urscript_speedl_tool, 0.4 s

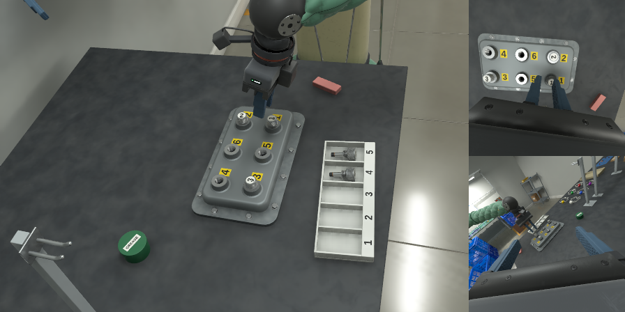R -384 433 846, 62 27 -74, -79 27 -56, 110. L -41 613 671, -21 97 7, 43 3 90, 23. Camera 718, -11 74 67, 99 15 0

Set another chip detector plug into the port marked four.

speedl(in_tool([0.001, -0.002, 0.002, 0.00, 0.00, 0.00]), a=5) # right
rq_move(0) # right
speedl(in_tool([-0.219, -0.026, -0.063, 0.09, 0.53, -0.21]), a=5) # left
rq_move(203) # left
